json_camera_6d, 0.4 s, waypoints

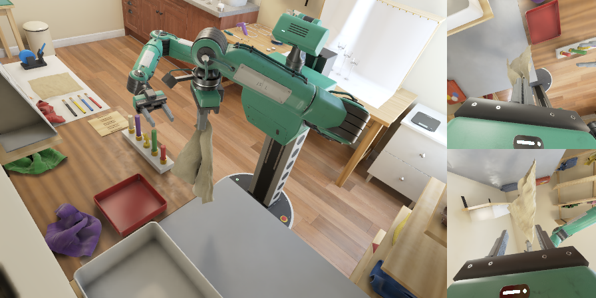R -213 -100 951, 54 73 -42, 81 -31 50, 60. L -60 -67 735, -14 72 68, -29 -69 67, 2. Base. Camera 1727, 14 -73 -67
{"right": {"position": [-0.213, -0.100, 0.951], "rotation": [-0.233, 0.610, 0.757, 0.809, -0.310, 0.499], "gripper": 0.060}, "left": {"position": [-0.060, -0.067, 0.735], "rotation": [-0.946, 0.100, -0.308, -0.290, -0.685, 0.668], "gripper": 0.002}, "base": [0.000, 0.000, 0.000]}

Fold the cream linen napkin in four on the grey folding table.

{"right": {"position": [-0.213, -0.076, 0.930], "rotation": [-0.290, 0.589, 0.755, 0.731, -0.374, 0.572], "gripper": 0.058}, "left": {"position": [-0.060, -0.067, 0.735], "rotation": [-0.947, 0.099, -0.307, -0.289, -0.685, 0.669], "gripper": 0.000}, "base": [0.000, 0.000, 0.000]}
